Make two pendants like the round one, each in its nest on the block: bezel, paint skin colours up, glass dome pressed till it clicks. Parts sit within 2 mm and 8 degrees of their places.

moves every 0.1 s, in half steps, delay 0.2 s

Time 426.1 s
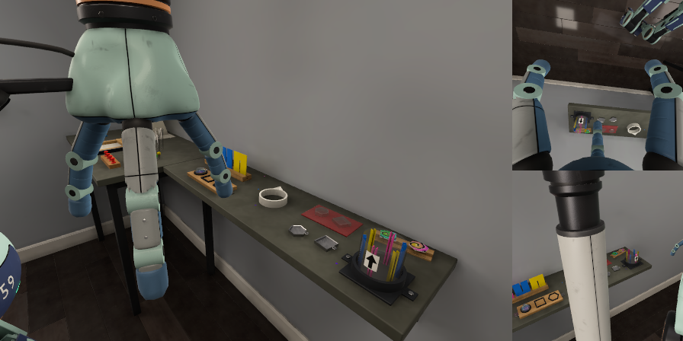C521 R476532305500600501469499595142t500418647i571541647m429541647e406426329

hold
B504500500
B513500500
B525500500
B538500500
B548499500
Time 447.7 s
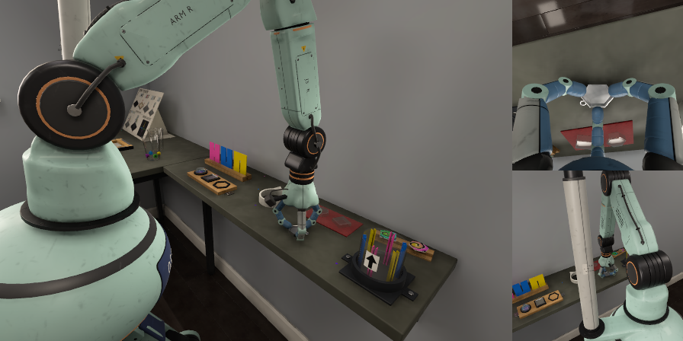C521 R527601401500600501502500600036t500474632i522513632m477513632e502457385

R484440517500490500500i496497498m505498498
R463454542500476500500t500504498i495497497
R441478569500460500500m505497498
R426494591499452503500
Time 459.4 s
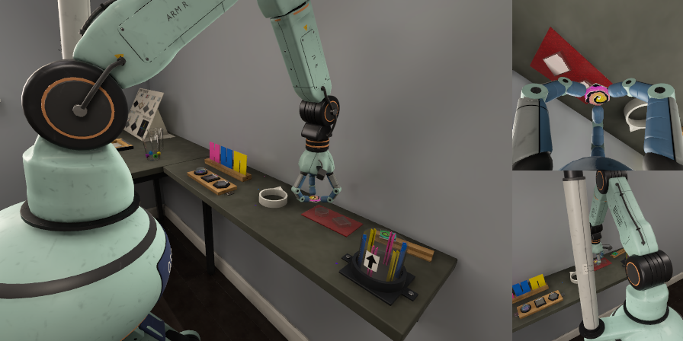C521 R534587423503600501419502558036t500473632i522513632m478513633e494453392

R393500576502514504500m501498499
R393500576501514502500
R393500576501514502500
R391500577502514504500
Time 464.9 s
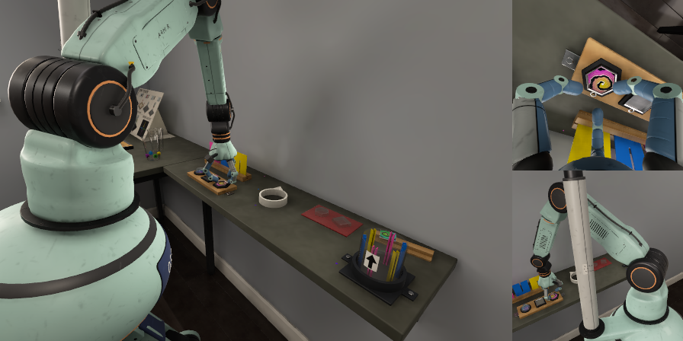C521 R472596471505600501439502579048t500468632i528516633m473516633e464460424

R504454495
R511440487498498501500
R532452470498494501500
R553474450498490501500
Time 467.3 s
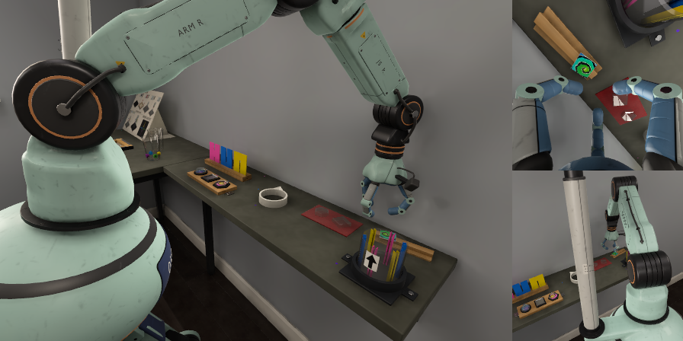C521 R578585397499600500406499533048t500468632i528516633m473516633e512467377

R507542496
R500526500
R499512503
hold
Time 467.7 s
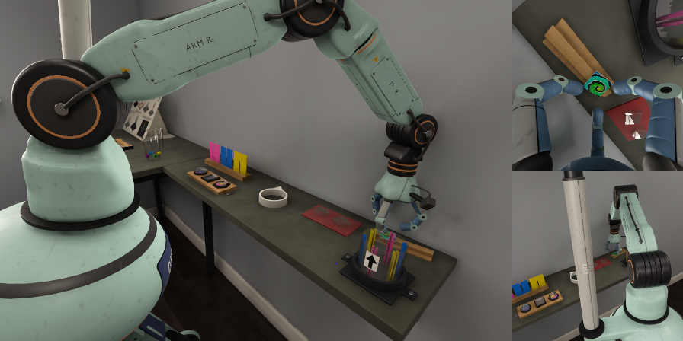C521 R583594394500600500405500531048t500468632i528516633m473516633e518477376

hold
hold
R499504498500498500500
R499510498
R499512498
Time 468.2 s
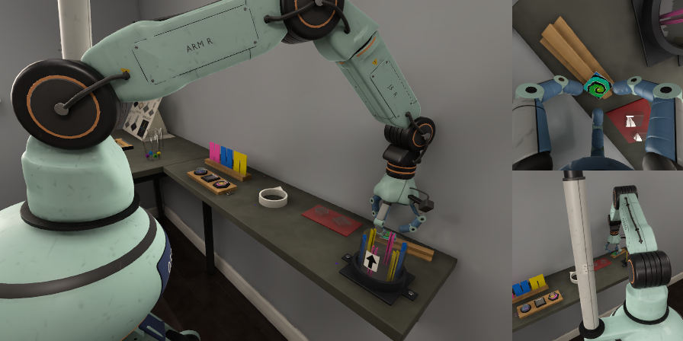C521 R583595395500600500405500531048t500468632i528516633m473516633e518478376

R499512498
R500510500500498500500
R500508500
R500506500
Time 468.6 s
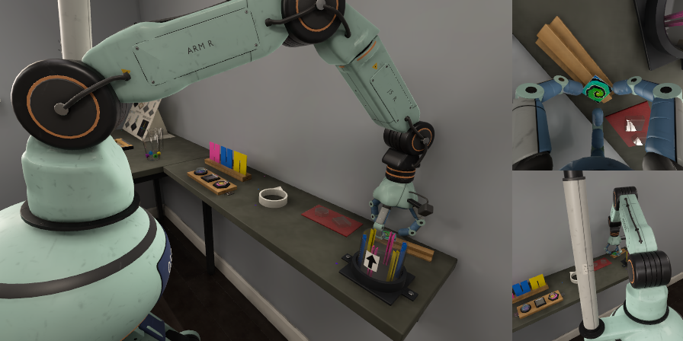C521 R583597394500600500405500530048t500468632i528516633m473516633e518479376

R500506500
R500506500
R500506500
R500504500
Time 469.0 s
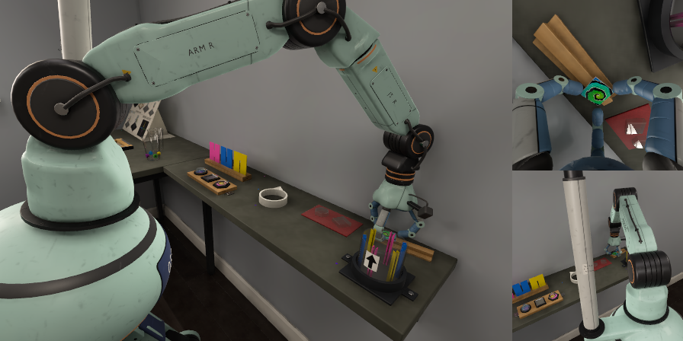C521 R583599394500600500404500529048t500468632i528516633m473516633e519480376

hold
Rt500500501
hold
Rt500504501i496498500m504498500
hold
Rt500503500m504498500
Rt500506500i495497499m504497500
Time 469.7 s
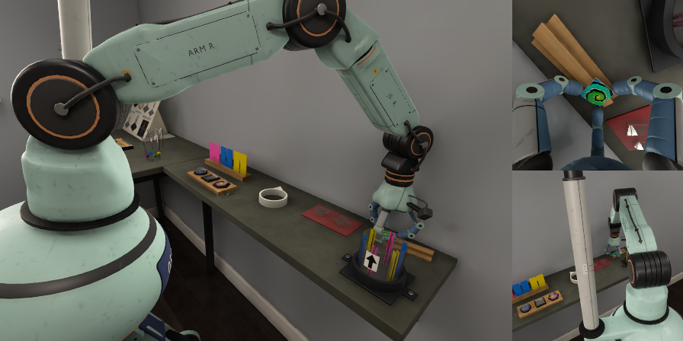C521 R583599394500600500404500529046t500469632i527516633m473516633e519480376

Ri499499499m500499500
Rt500501500i498499499m502499499
Rt500500499i497499498m504499498
hold
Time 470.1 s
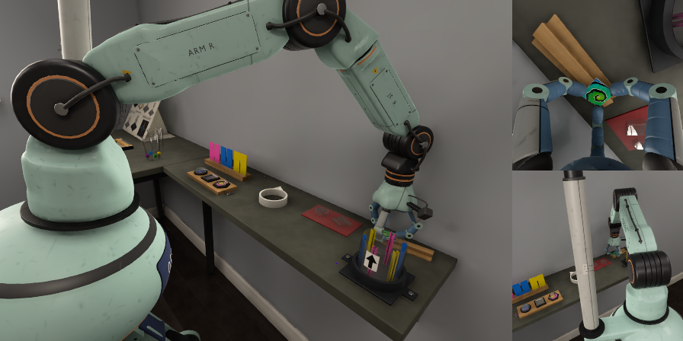C521 R583599394500600500404500529038t500475633i524513633m476513633e519480376

Rm503499499
Ri497499499
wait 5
R500498500
R500492500
R500486500
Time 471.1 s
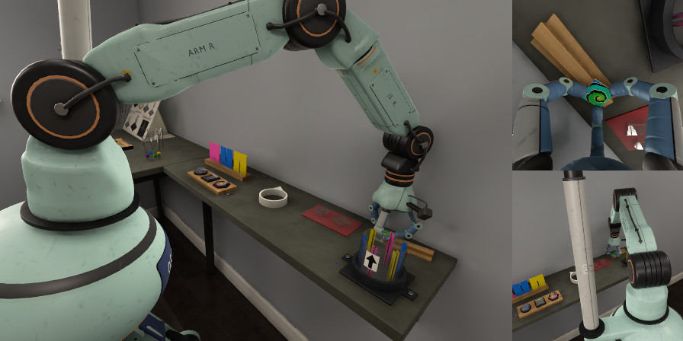C521 R583599394500600500404500529037t500474632i524513632m476513632e519480376

R500484500
R500490500
hold
hold
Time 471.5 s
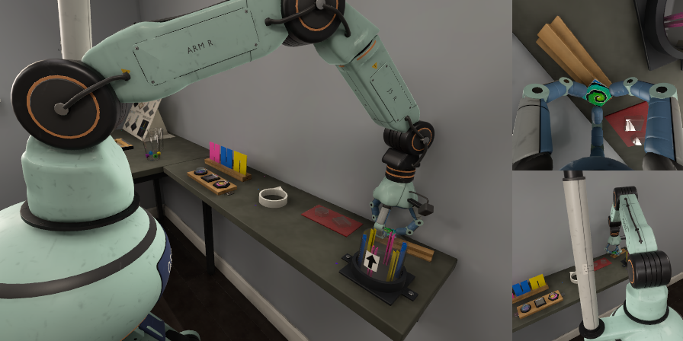C521 R583596394500600500404500529037t500474632i524513632m476513632e518479376

R500490500
R498474501
R496452505502504499500
R485440510500508500500
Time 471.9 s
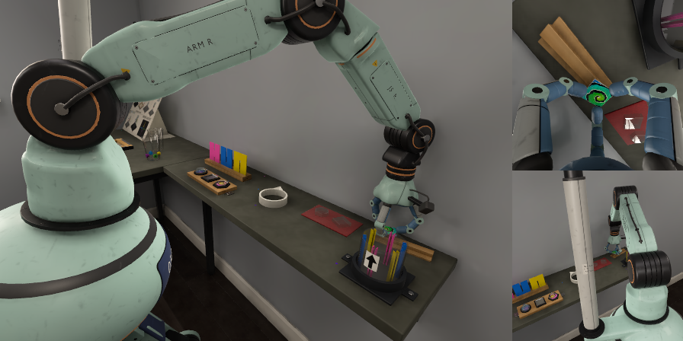C521 R583595394500600500404500529037t500474632i524513632m476513632e518478376

R462454527500520500500
R437474547501532502500
R415490563501542502500
R403498573500546500500
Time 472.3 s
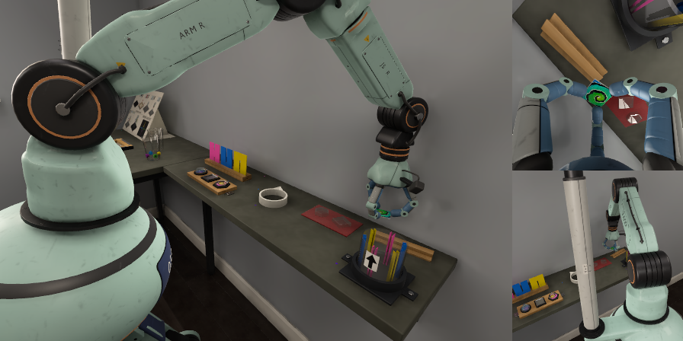C521 R577585398501600500408500540037t500474632i524513632m476513632e513468377

R398500576501548502500
R394500578501550502500
R392500579501550502500
R392500579501550502500
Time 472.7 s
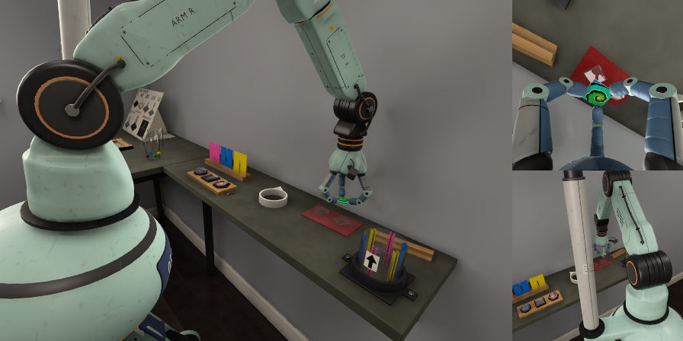C521 R552584416501600500431500572037t500474632i524513632m476513632e501457386

R392500579501550502500
R397500579503550501500
R395500580503550501500
R394498578501550502500
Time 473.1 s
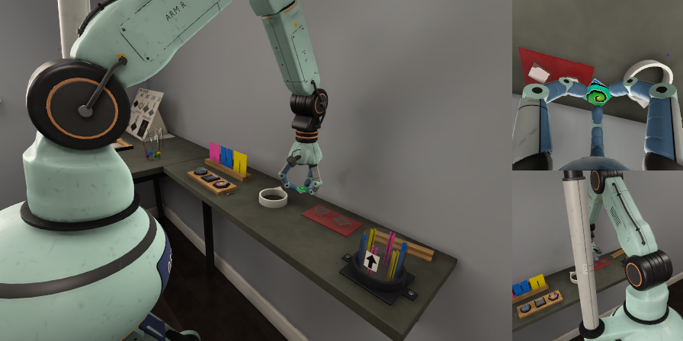C521 R528584432501600500462500593037t500474632i524513632m476513632e491452396

R394500578501550502500
R396500577502548504500
R396500577502548504500
R396500577501550502500
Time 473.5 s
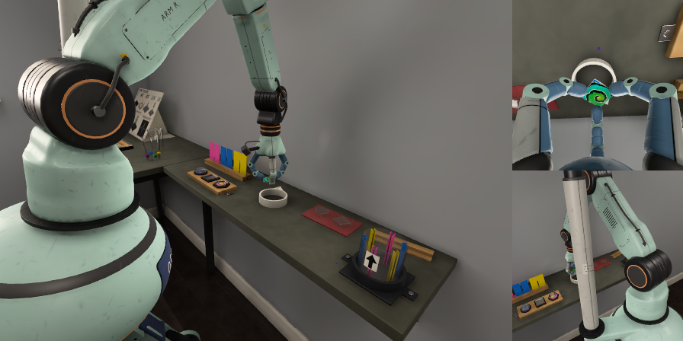C521 R507584447501600500494500600037t500474632i524513632m476513632e482450403

R394500578503550501500
R394500578503550501500
R396500577501550502500
R396502577501550502500
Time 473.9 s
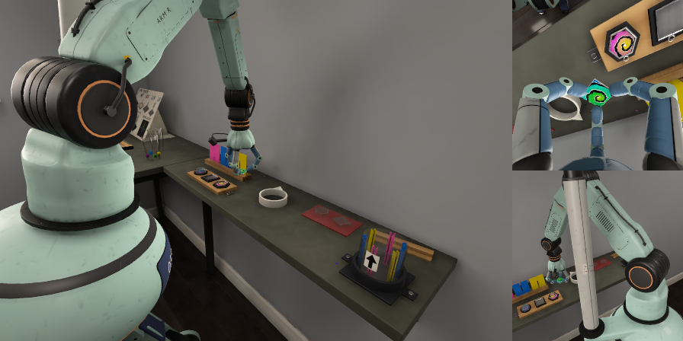C521 R484584463501600500531500595037t500474632i524513632m476513632e471451412

R409508568502546504500
R425516555502538504500
R453536536503526501500
R477550517502514499500
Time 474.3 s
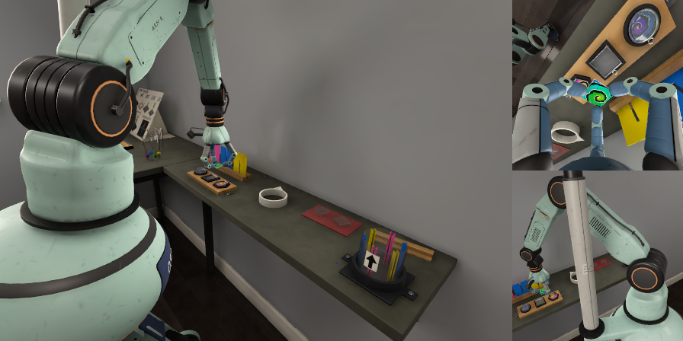C521 R463585478500600500562500579037t500474632i524513632m476513632e459455421

R494544505
R498526501501500502500
R502512499
hold
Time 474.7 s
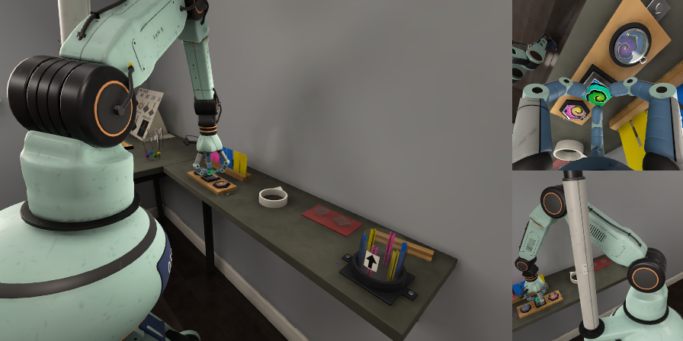C521 R458594482501600500569500573037t500474632i524513632m476513632e456462428

R500500500
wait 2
R499504498
R499506498
R499508498
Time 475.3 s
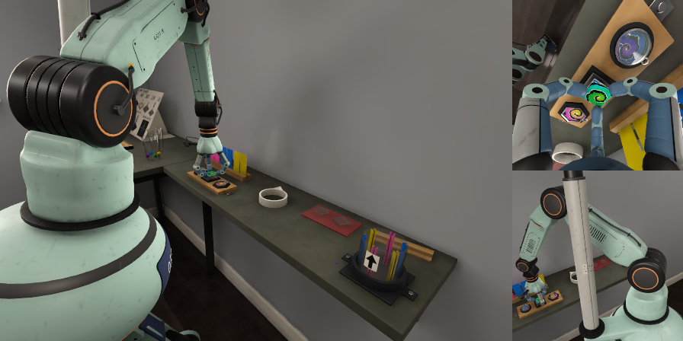C521 R458594482500600500569500573037t500474632i524513632m476513632e456463428

R499508498
R500506500
R500504500
R500504500
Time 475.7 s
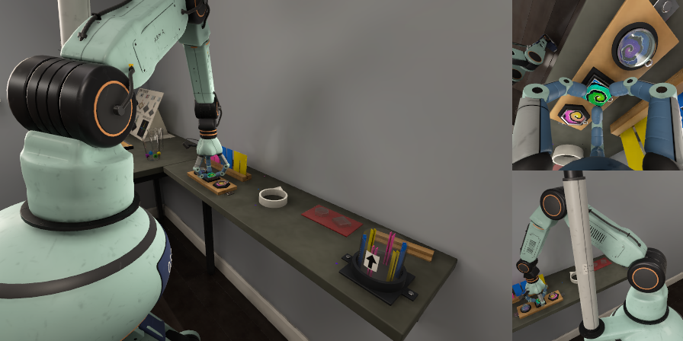C521 R458596481500600500569500573037t500474632i524513632m476513632e456464429

hold
hold
hold
Rm502500499
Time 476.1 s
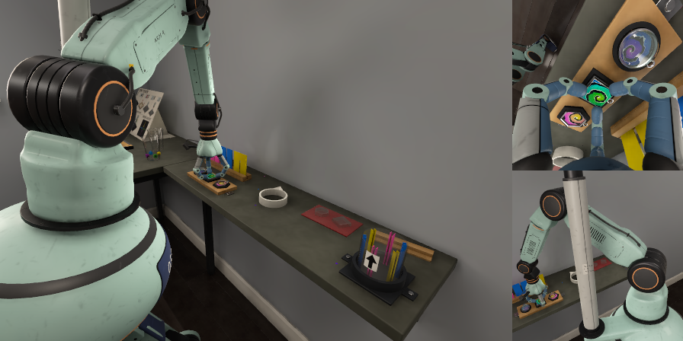C521 R458597481500600500569500573037t500474632i524513632m476513632e456464429

Rt500498500i499501500m500501500
R500502500t500496500i502502500m498502500
Rt500495500m498502500
Ri503502500m498502500
R500500500m498502501
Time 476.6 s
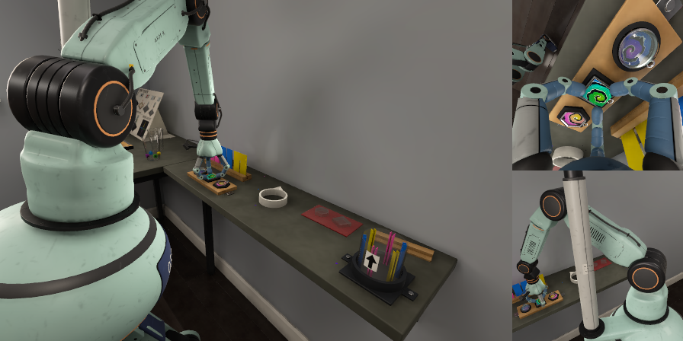C521 R458597481500600500569500573041t500471632i525514632m475514632e456464429

R500498500m498502501
R500496500
R500494500
R500490500m500499500
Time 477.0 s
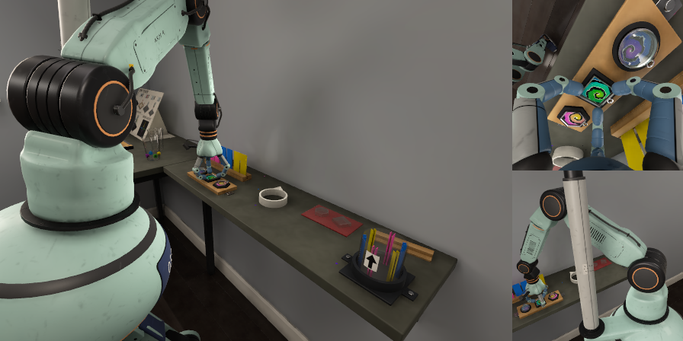C521 R458596481500600500569500573046t500469632i527515632m473516633e456464429

R500490500
hold
hold
hold
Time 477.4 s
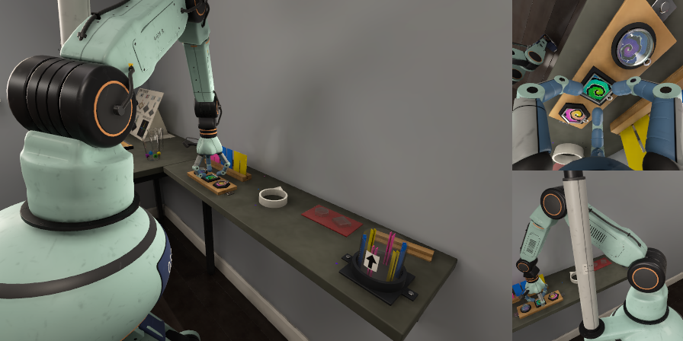C521 R458595481500600500569500573046t500469632i527515632m473515633e456463429

R507498496
R517492489
R541480474
R565470457
R588466440
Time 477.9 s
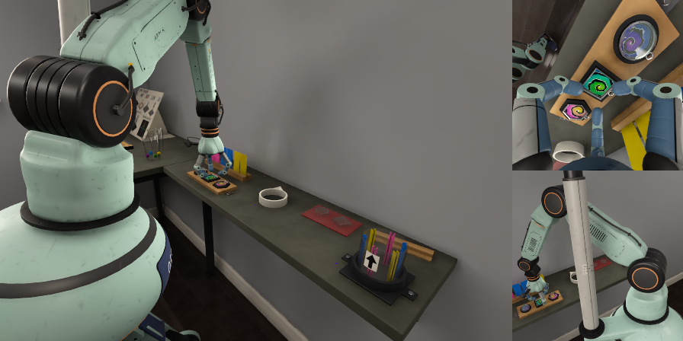C521 R462593479500600500569500573046t500469632i527515632m473515633e459461426

R602464433
R608466430497500499500
R607470428
R607482428
